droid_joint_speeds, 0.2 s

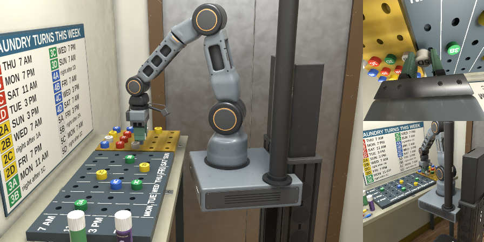R joints 23 5 132 -1 43 -12, 355 -126 95, 0 -1 -100, 19 98 -1, 32. Torso joints 540. Base. Camera 328 1158 540, -9 -95 -29, -99 10 -2

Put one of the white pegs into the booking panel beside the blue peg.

[-0.73, -0.01, 0.00, 0.00, 0.01, 0.74, 0.76, 0.000, 0.000, 0.000, 0.00]
